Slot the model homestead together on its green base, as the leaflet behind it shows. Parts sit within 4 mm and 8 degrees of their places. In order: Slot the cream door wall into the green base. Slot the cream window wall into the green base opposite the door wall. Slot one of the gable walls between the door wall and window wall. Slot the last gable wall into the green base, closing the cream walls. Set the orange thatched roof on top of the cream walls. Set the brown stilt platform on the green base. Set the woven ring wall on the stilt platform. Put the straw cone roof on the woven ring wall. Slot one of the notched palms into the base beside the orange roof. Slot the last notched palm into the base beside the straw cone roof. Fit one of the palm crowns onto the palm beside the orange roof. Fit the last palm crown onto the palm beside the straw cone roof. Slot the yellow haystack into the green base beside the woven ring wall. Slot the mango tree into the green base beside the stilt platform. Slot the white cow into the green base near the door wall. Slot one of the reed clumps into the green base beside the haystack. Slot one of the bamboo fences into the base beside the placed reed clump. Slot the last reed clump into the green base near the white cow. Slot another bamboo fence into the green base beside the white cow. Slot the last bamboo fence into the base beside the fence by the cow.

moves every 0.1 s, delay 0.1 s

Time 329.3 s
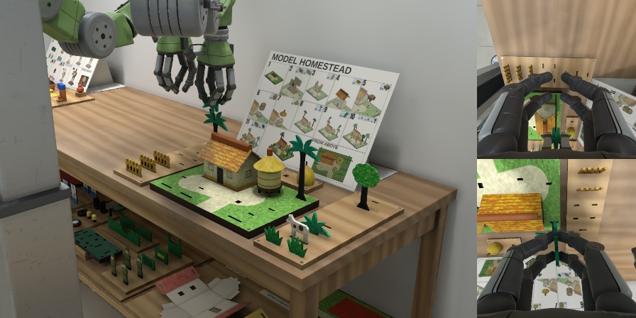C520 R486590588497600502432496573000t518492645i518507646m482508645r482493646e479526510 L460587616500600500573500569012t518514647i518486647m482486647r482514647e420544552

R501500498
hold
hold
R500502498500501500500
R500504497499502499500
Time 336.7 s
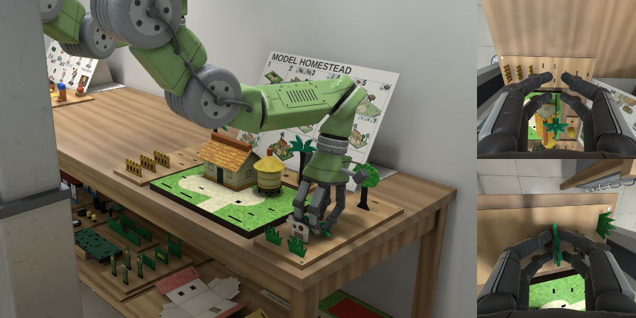C520 R539629498483597484429477434012t518486647i518514647m482514646r482486647e486555466 L460587616500600500573500569012t518514647i518486647m482486647r482514647e420545552

hold
hold
hold
R499499501
hold
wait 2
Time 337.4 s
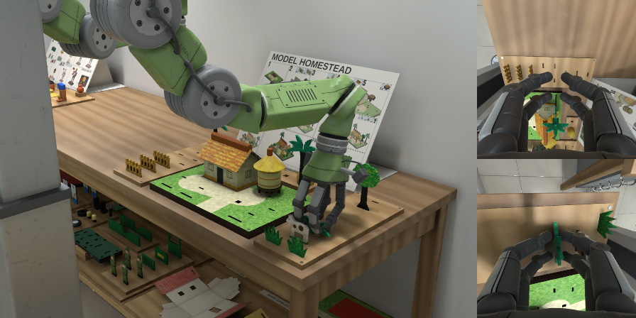C520 R539629498483597484429477434012t518486647i518514647m482514646r482486647e486555466 L460587616500600500573500569012t518514647i518486647m482486647r482514647e420544552

R499500500t500505500i500495500m500496501r500505500
hold
R498500499t500505500i500495500m500496500r500505500
R499500499t500505500i500495500m500494500r500505500
Rt500501500i500499500m500494500r500505500
R499499499t500505498i500492497m500493497r500507497
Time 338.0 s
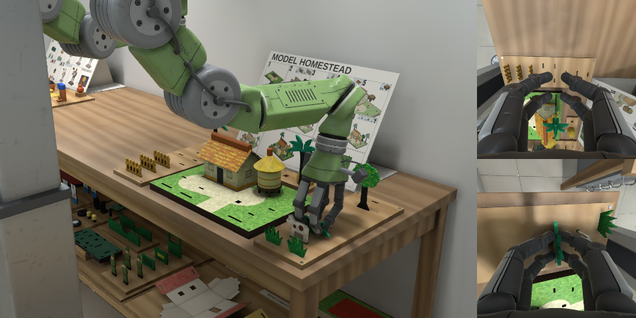C520 R538629498483597484429477434003t518491647i518510647m482510647r482491647e486555466 L460587616500600500573500569012t518514647i518486647m482486647r482514647e420544552

R499493499t500515492i500478488m500479488r500521489
R499487500t500524486i500466478m500467478r500532478
R497484503501502499500t500526483i500464475m500465475r500535475
R495484508500505499500t500525484i500465476m500466476
R493481512500510498500i500466477m500466477r500534477
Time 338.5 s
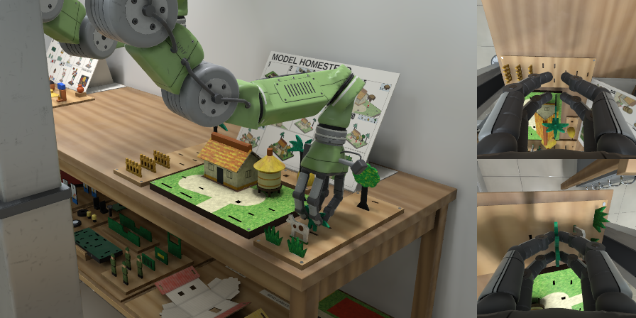C520 R538624500484598485427478435000t518493646i518507646m482507646r482493646e485554465 L460587616500600500573500569012t518514647i518486647m482486647r482514647e420544552

R493479515500515497500t500524485
R493479515499517496500i500465477
R494480513499518497500
R494482512500519497500
R494483511500519497500
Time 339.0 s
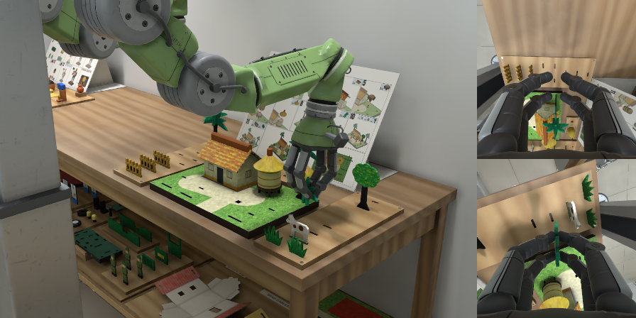C520 R534613507486598489410483459000t518493646i518508646m482507646r482493646e483550466 L460587616500600500573500569012t518514647i518486647m482486647r482514647e420544552

R495484510500519497500
R495486509500519497500
R495487508501519497500e498498500 Le500499501
R495487508501519497500
R496487508500519498500
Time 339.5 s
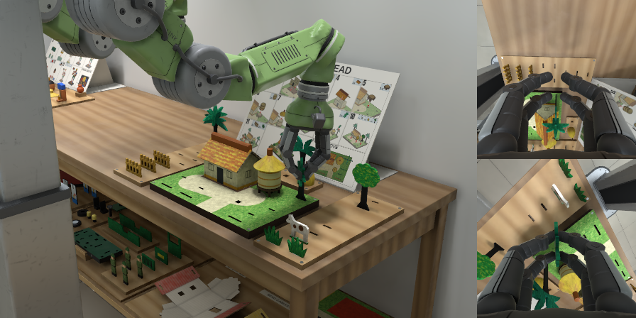C520 R532605513489599493401489493000t518493646i518508646m482507646r482493646e482547465 L460587616500600500573500569012t518514647i518486647m482486647r482514647e420544552

R495487509500519498500
R496487509501518498500
R496487509501518498500
R496486509501519498500
R496485510501519499500
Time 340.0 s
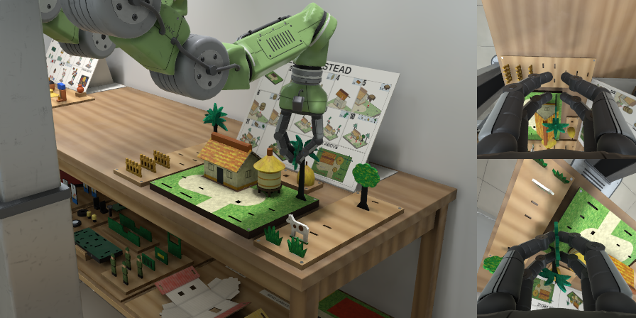C520 R530598518492600497404493527000t518493646i518508646m482507646r482493646e481543465 L460587616500600500573500569012t518514647i518486647m482486647r482514647e420544552

R497485511501519499500
R498485513501519499500
R500485516502519499500
R504485519502519499500
R508488520501517499500
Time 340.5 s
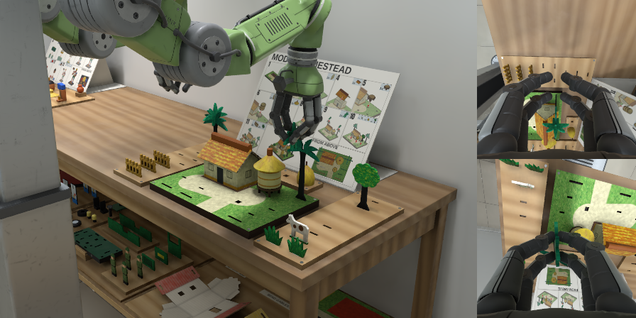C520 R529591526494600502420494559000t518493646i518508646m482507646r482493646e482539467 L460587616500600500573500569012t518514647i518486647m482486647r482514647e420544552

R512493519501514499500
R513499516501509499500
R511502511501504500500
R506504506
R501504501
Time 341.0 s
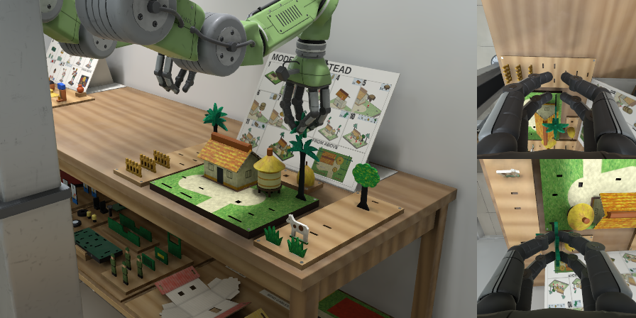C520 R535589535495600504432494573000t518493646i518508646m482507646r482493646e488536474 L460587616500600500573500569012t518514647i518486647m482486647r482514647e420544552

hold
R499500498
hold
hold
R500502499
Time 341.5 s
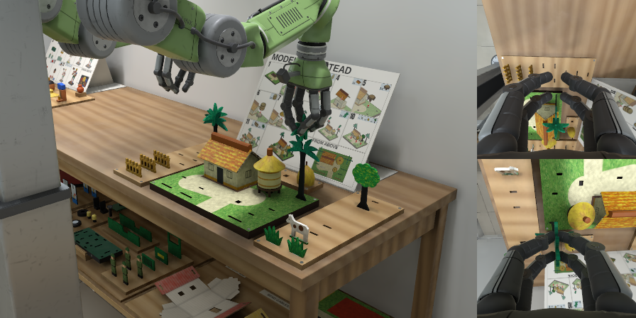C520 R535590535496600504431494573000t518493646i518508646m482507646r482493646e488537474 L460587615500600500573500569012t518514647i518486647m482486647r482514647e420544552

R500505499500499501500
R500507499
R500507499
R499507499
R499507499500500500500
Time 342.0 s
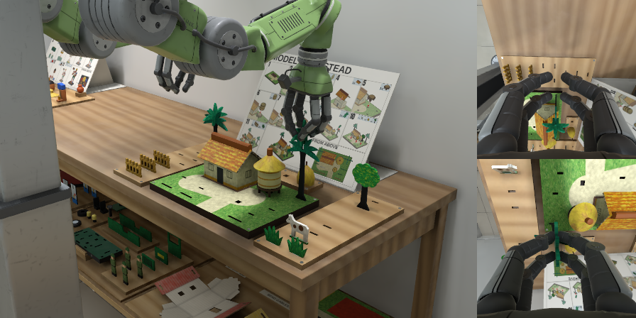C520 R536593535494600504431493572000t518493646i518508646m482507646r482493646e488538475 L460587616500600500573500569012t518514647i518486647m482486647r482514647e420544552

R500507499
R500507499
R499506499
R499505499
R499504499
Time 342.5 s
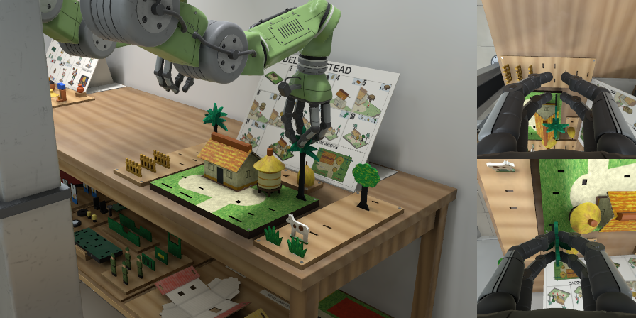C520 R536597535494600504431493572000t518493646i518508646m482507646r482493646e488539475 L460587616500600500573500569012t518514647i518486647m482486647r482514647e420544552

hold
hold
R500500499
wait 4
R499500498
hold
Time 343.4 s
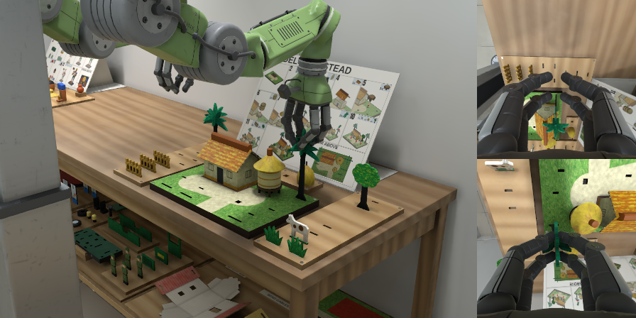C520 R536598535494600504431493572000t518493646i518508646m482507646r482493646e488540475 L460587616500600500573500569012t518514647i518486647m482486647r482514647e420544552

Rr500535476
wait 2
Rt500513494i500481491m500481491r500519490
Rt500499500i500499500m500499500r500501500
Ri500501500m500501500r500499500
Rt500499500i500501500m500501500r500499500
Rt500499499i500502499m500501499r500499499
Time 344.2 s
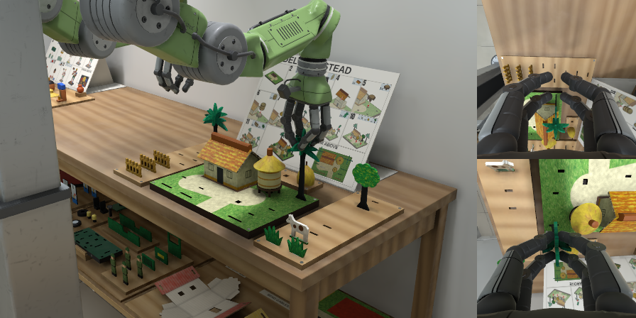C520 R536598535495600504431493572003t518491646i518509646m482509647r482491646e488540474 L460587616500600500573500569012t518514647i518486647m482486647r482514647e420544552

Rt500498499i500502499m500502499r500498499
R500500499t500491500i500509500m500509500r500491500
Rt500486501i500514501m500515501r500485501
Rt500484501i500516501m500517501r500483501
hold
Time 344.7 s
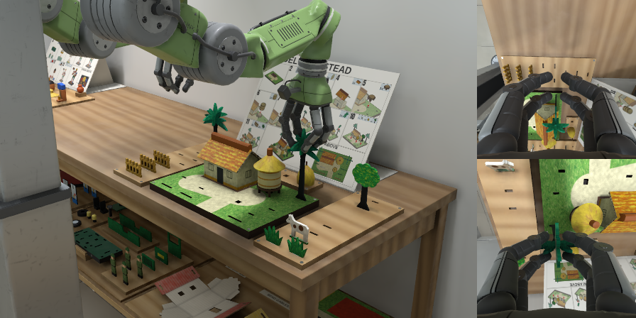C520 R536598535494600504431493572024t518479647i518520646m482520647r482480646e488540474 L460587616500600500573500569012t518514647i518486647m482486647r482514647e420544552

Rt500494500
Ri500503500
hold
hold
R500495499
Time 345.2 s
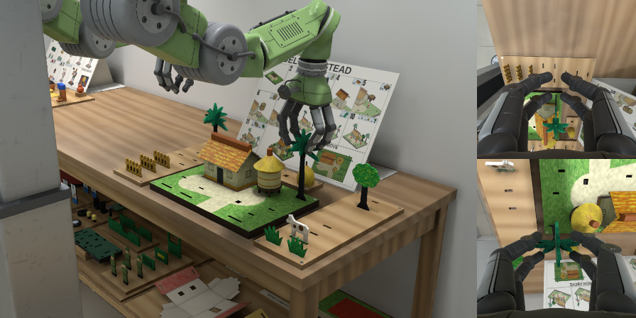C520 R536598535494600504431493572042t518471647i518529647m482529647r482471647e488540474 L460587616500600500573500569012t518514647i518486647m482486647r482514647e420544552

R500486499
R501481501
R503479505500499500500
R508483514500496500500
R514490527500493499500
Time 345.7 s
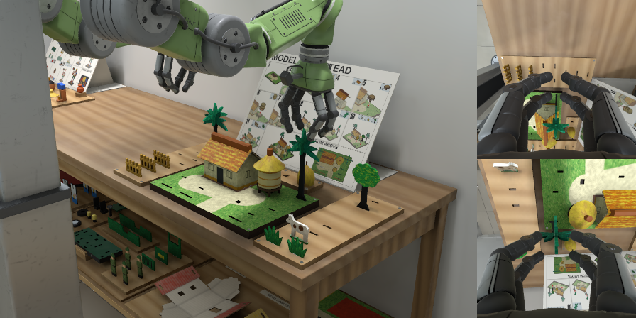C520 R537590537495600504430493571042t518471647i518529647m482529647r482471647e489537476 L460587615500600500573500569012t518514647i518486647m482486647r482514647e420544552

R515503533499489498500
R513517533500486498500
R507528528500484498500
R502535524500483497500
R497539521500483496500
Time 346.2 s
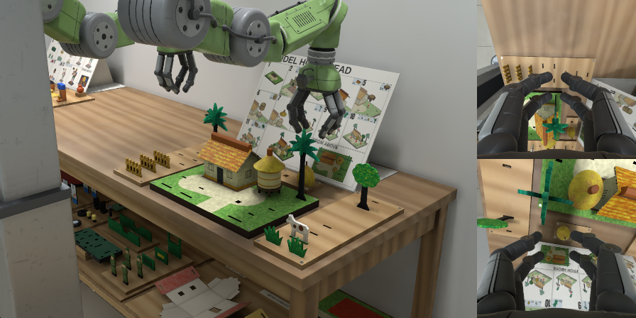C520 R543598553496600501415496553042t518471647i518529647m482529647r482471647e498536490 L460587616500600500573500569012t518514647i518486647m482486647r482514647e420544552

R494543519500483497500
R494542515500486497500
R496537509501490498500
R498532504501494499500
R499530500
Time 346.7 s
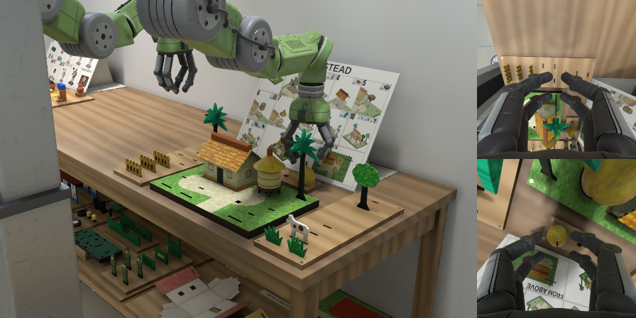C520 R541619562500600500405500530042t518471647i518529647m482529647r482471647e500540498 L460587616500600500573500569012t518514647i518486647m482486647r482514647e420544552

R499526498
R499519498501500499500
R499511499
hold
R500500499
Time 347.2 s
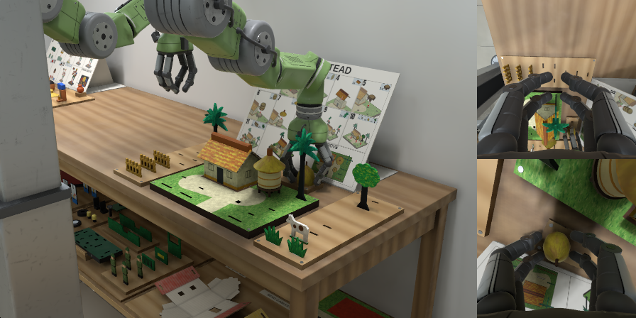C520 R541630562500600500404500529042t518471647i518529647m482529647r482471647e501542500 L460587616500600500573500569012t518514647i518486647m482486647r482514647e420544552

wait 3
Rt500503500i500497500m500497500r500503500
Rt500505500i500495500m500495500r500505500
Rt500505500i500495500m500495500r500505500
Rt500505500i500495500m500495500r500505500
Rt500505500i500495500m500494500r500505500
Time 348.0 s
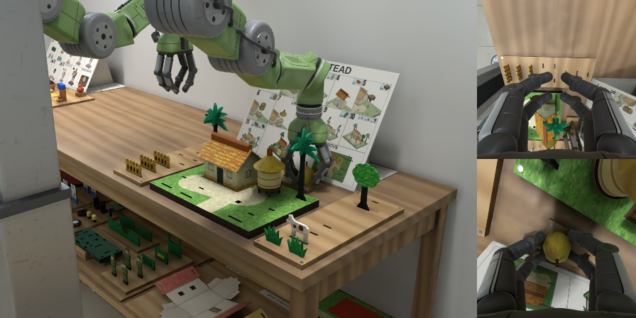C520 R541630562500600500404500529033t518476647i518524647m482525647r482476647e501542500 L460587616500600500573500569012t518514647i518486647m482486647r482514647e420544552

Rt500505500i500495500m500494500r500505500
Rt500502500i500498500m500498500r500505500
Rt500503499i500496499m500496499r500504499
R499498499t500505498i500492497m500492497r500507497
R499491499
R500482499r500506498
R499476499
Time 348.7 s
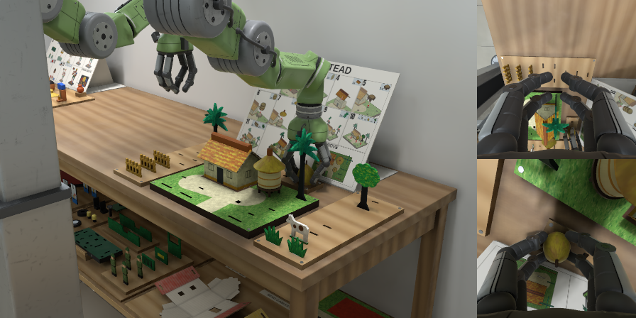C520 R541628562500600500404500529025t519480647i518521647m482521647r482479646e501542500 L460587616500600500573500569012t518514647i518486647m482486647r482514647e420544552

R496474498
R487471496m500494498
R477468495
R467466492
R460465488e478501481
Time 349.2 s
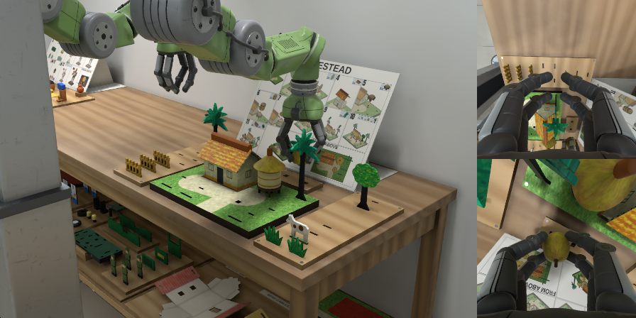C520 R536614561501600501404501529025t519479647i518521646m482520646r482479646e496541495 L460587616500600500573500569012t518514647i518486647m482486647r482514647e420544552

R456468482e477503477
R456475477
R458487468 L500499499
R460498461
R466512459
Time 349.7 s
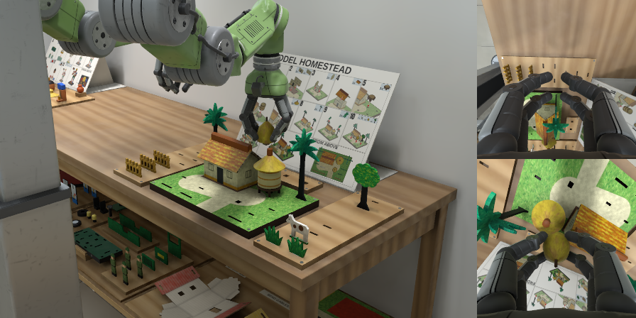C520 R514599551501600501404501529025t519479647i518521646m482520646r482479646e483543479 L459587616500600500573500569012t518514647i518486647m482486647r482514647e420544552

R472525460
R480538468
R487545477499500501500
R493542487
R497533494
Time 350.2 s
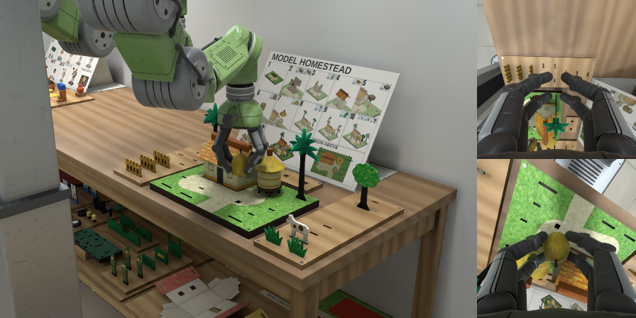C520 R501614533500600500404500529025t519479647i518521646m482520646r482479646e474548460 L460587615500600500573500569012t518514647i518486647m482486647r482514647e420544552

R499519498
R499508499
hold
hold
R500499499
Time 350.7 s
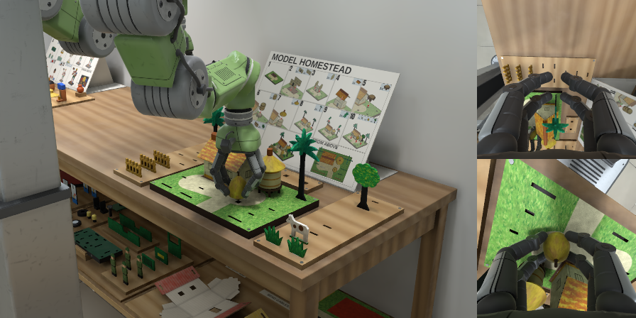C520 R500624532500600500404500529025t519479647i518521646m482520646r482479646e474550460 L460587616500600500573500569012t518514647i518486647m482486647r482514647e420544552

hold
hold
hold
R500502499
R499503499
R499503499
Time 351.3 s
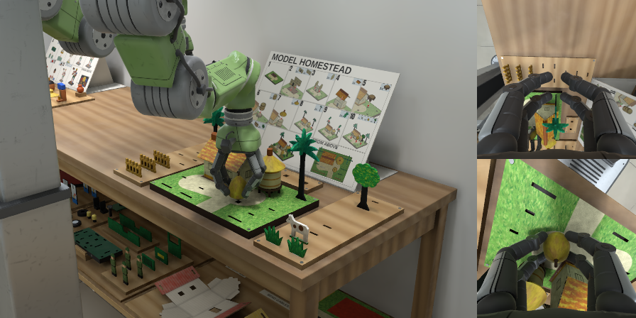C520 R501624532500600500404500529025t519479647i518521646m482520646r482479646e474550460 L460587616500600500573500569012t518514647i518486647m482486647r482514647e420544552

R500503499
R500503499
R500504499
R499504499
R499504499
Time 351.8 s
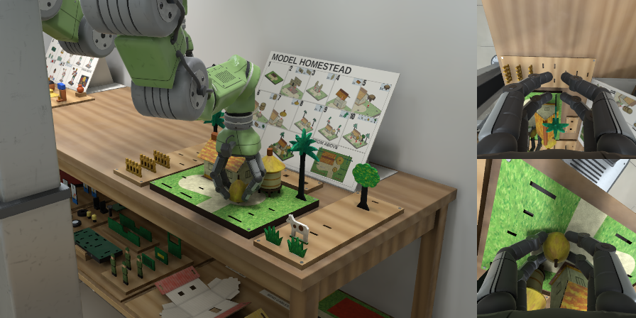C520 R501626532500600500404500529025t519479647i518521646m482520646r482479646e474551460 L460587616500600500573500569012t518514647i518486647m482486647r482514647e420544552

R500504499
R500504499
hold
hold
Rt500504499i500496499m500496499r500505499
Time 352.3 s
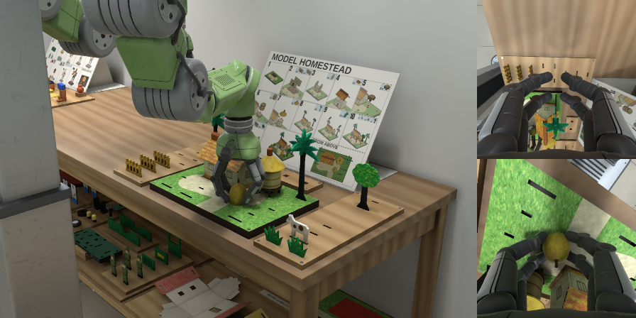C520 R501628532500600500404500529025t519480646i518521646m482520646r482479646e474551460 L460587616500600500573500569012t518514647i518486647m482486647r482514647e420544552

Rt500501500i500499500m500499500r500502500
Rt500499500i500501500m500501500r500499500
Rt500499500i500501500m500501500r500499500
Rt500498500i500502500m500502500r500498500
Rt500497500i500502500m500502500r500497500
Rt500494500i500505500m500506500r500494500
Rt500494500i500505500m500506500
Rr500496500
hold
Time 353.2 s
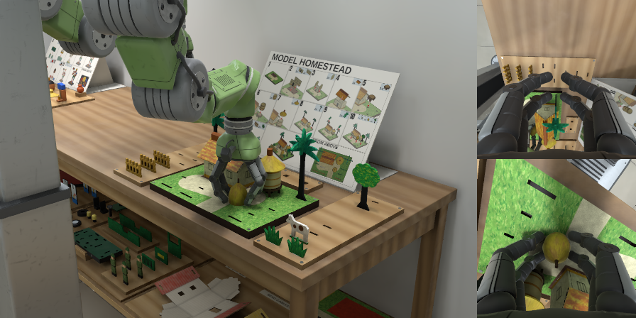C520 R501628531500600500404500529038t519473647i518526647m482527647r482473647e474551460 L460587616500600500573500569012t518514647i518486647m482486647r482514647e420544552

R499498499i500501500
R499490499i500501500
R500479499500499500500
R503464497500496500500
R507454494500493500500
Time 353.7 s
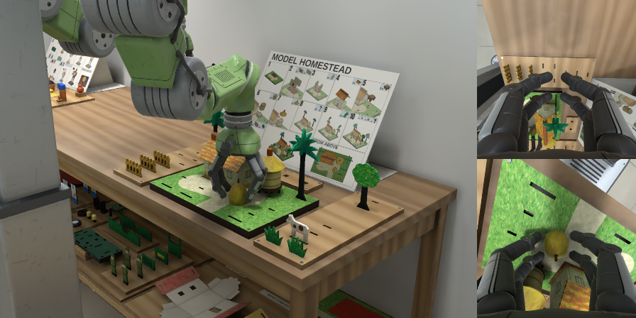C520 R500624531500600500404500529042t519471647i518529647m482529647r482471647e474550460 L460587616500600500573500569012t518514647i518486647m482486647r482514647e420544552

R515452488500489500500
R524456481499486500500
R531464478499483500500
R535472478499481500500
R536479482499481500500
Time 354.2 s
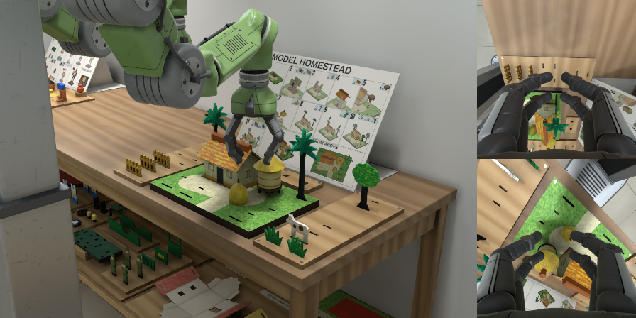C520 R510601525500600500400500507042t519471647i518529647m482529647r482471647e473545457 L460587616500600500573500569012t518514647i518486647m482486647r482514647e420544552

R536483487500481500500
R537487493500481499500
R538490498499481499500
R539495503499480499500
R540499506500481499500
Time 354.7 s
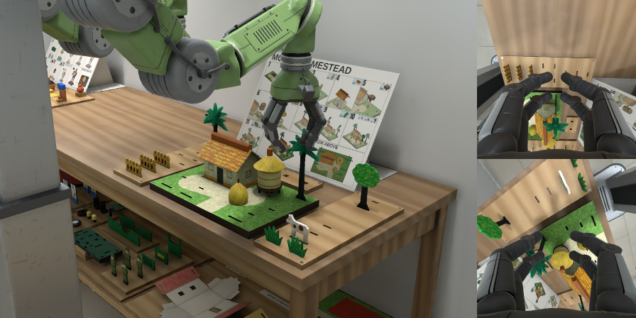C520 R530593519500600500404500472042t519471647i518529647m482529647r482471647e479544463 L460587616500600500573500569012t518514647i518486647m482486647r482514647e420544552

R542505508500481499500
R545511509500481499500
R548517508501483499500
R549520506501485499500
R544521504500489499500
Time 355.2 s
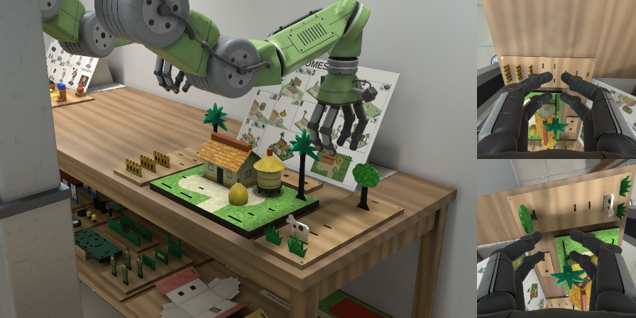C520 R554597524499600500420499440042t519471647i518529647m482529647r482471647e495545475 L460587616500600500573500569012t518514647i518486647m482486647r482514647e420544552

R536520503500493499500
R521520501
R508520500
R501519499
R499515499
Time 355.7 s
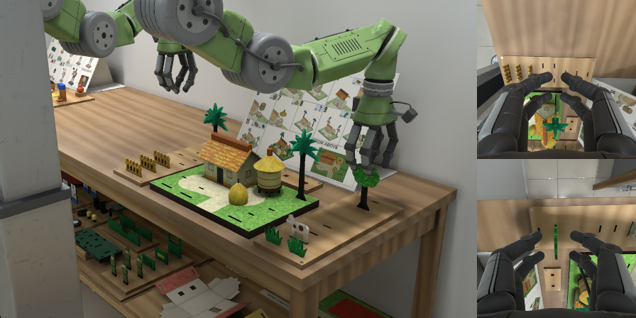C520 R570608525499600500427499431042t519471647i518529647m482529647r482471647e507544481 L460587616500600500573500569012t518514647i518486647m482486647r482514647e420544552

R498509500
R499503500
hold
hold
hold
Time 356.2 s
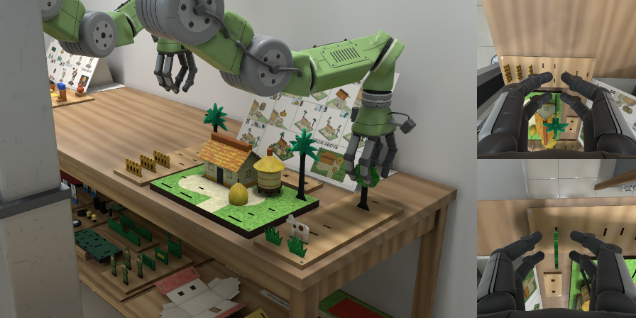C520 R570613525500600500427500432042t519471647i518529647m482529647r482471647e507546481 L460587616500600500573500569012t518514647i518486647m482486647r482514647e420544552

hold
hold
R499498500
hold
R499499499
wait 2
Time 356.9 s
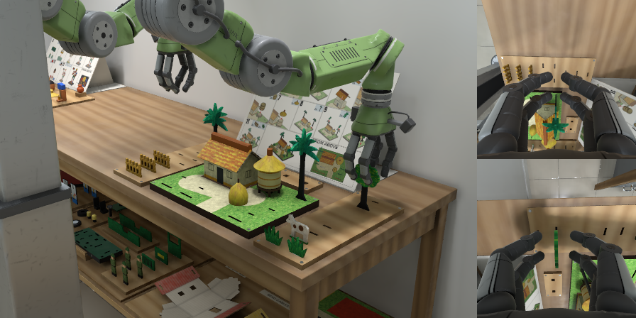C520 R570612525500600500427500432042t519471647i518529647m482529647r482471647e507546481 L460587616500600500573500569012t518514647i518486647m482486647r482514647e420544552

Rt500505500i500495500m500495500r500505500
R499500500
R499500500500500499500t500505500i500495500m500495500r500505500
Rt500505500i500495500m500495500r500505500
Rt500505500i500495500m500495500r500505500
Rt500505500i500495500m500495500r500505500
